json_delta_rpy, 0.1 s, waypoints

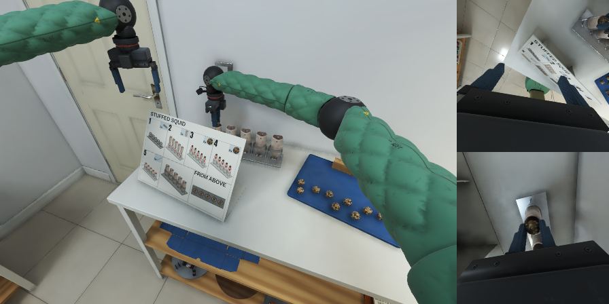R 968 59 147, 0 -1 -100, 94 -34 0, 26. L 806 300 374, 0 0 -100, 0 -100 0, 110. Base. Camera 153 4 636, 77 0 -63, 0 -100 0

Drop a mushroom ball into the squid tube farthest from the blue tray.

{"right": {"position": {"x": 0.3, "y": 0.3, "z": 0.2}, "grip": 0.33}, "left": {"position": {"x": 0.4, "y": 0.1, "z": -0.3}}, "base": {"forward": -0.1, "left": 0.0, "turn_left": 0.0}}
